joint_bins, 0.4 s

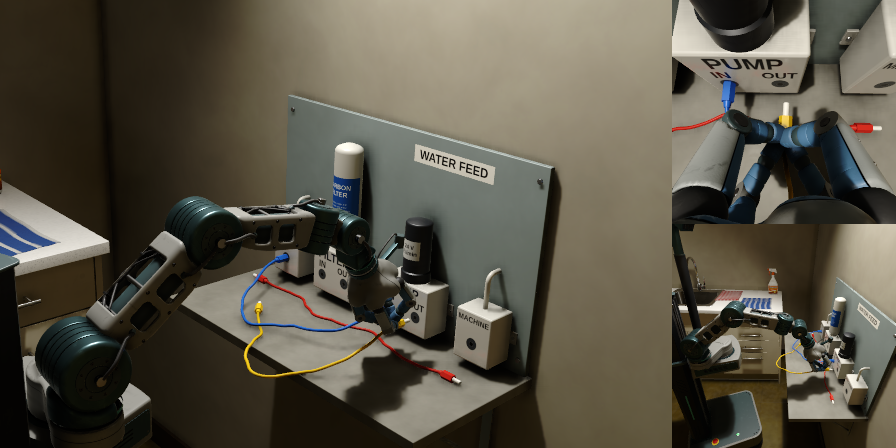R joints 127 -102 43 65 -4 38 132, 540 -383 931, 52 -18 -83, -79 -48 -39, 3, tips 0 -10 151, 5 0 148, 0 12 153, -11 0 153. Torso joints 525. Base. Camera -915 -981 1698, 84 42 -34, 46 -89 4

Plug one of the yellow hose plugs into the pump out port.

121 132 132 125 130 127 129 0 128 128 128 128 128 128 128 128 128 128 128 128 128 128 128 128
